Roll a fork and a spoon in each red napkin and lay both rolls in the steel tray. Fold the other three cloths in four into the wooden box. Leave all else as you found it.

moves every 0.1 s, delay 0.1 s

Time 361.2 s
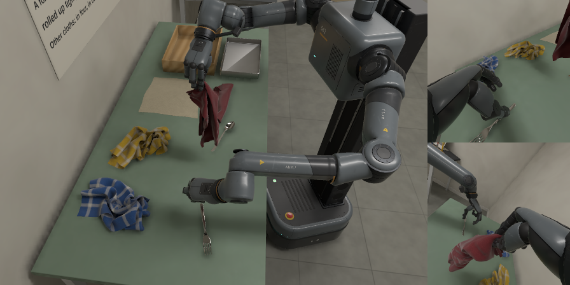C547 R489651452493598483468481407000t516536625i524549624m506547624r486543556e527648558 L493710393505593535598502480050t517487624i527420625m506420624r487460567e603656381

R501500502501483499500 L502501506504504498500
R501500502501486499500 L502500505504503498500
R501500501500490499500 L502500504503502499500
R501499500 L501500502
Le499497499
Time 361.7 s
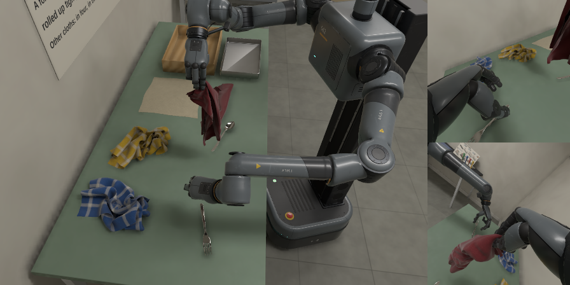C547 R489651452499598482492482402000t516536625i524549624m506547624r486543556e527647555 L495711396510591541597501474050t517487624i527420625m506420624r487460567e600657382

hold
hold
hold
hold
hold
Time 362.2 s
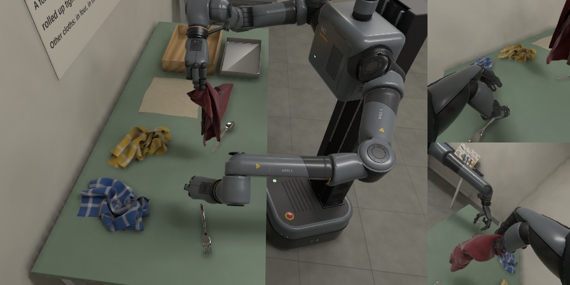C547 R489651452499598482491482402000t516536625i524549624m506547624r486543556e527647555 L495711396510591541597501474050t517487624i527420625m506420624r487460567e600656382

R500501501501500500500
hold
hold
hold
R500499500
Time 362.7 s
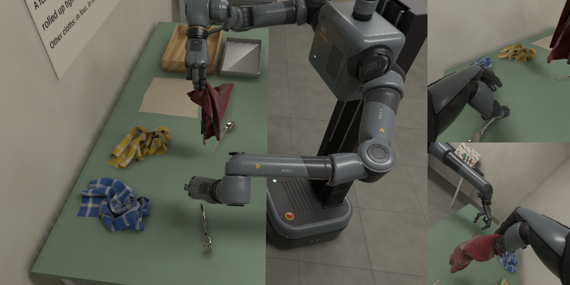C547 R489651452499599483491483402000t516536625i524549624m506547624r486543556e527647555 L495711396510591541597501474050t517487624i527420625m506420624r487460567e600656382

hold
hold
hold
hold
hold
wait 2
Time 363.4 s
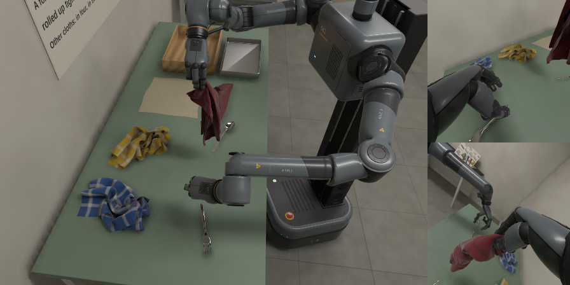C547 R489651452499599483491483402000t516536625i524549624m506547624r486543556e527647555 L495711396510591541597501474050t517487624i527420625m506420624r487460567e600656382

hold
hold
hold
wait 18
L500500502t500497500i500501500
L499499508503499499500t500493500i500505500m500505500
